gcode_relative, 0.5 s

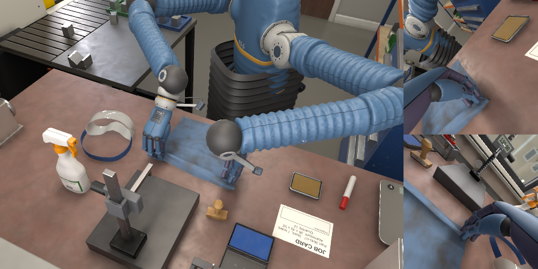R 643 476 22, 7 7 -100, 74 67 9, 0, tips 14 32 144, 23 44 142, 7 46 142, -11 42 138. L 477 644 22, 13 12 -98, 76 63 18, 0, tips 14 -35 143, 23 -48 142, 6 -48 142, -11 -43 138. Camera 782 1090 769, -28 -63 -73, -93 37 4

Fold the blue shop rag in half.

T1 G91 G1 X0.8 Y1.5 Z0.3 A1.0 B-0.9 C0.0 S0.3
T2 G91 G1 X0.8 Y-0.5 Z1.4 A1.0 B-0.8 C0.0 S0.0
